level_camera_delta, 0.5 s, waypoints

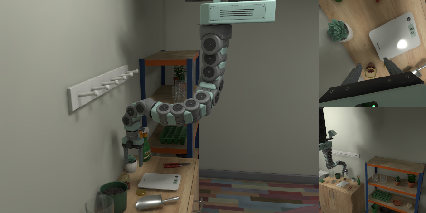R -161 708 1524, 0 100 0, 92 0 -40, 76. Base. Camera 839, -1 25 97, 100 3 0

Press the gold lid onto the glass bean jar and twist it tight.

R506505470500475500500 B500500500
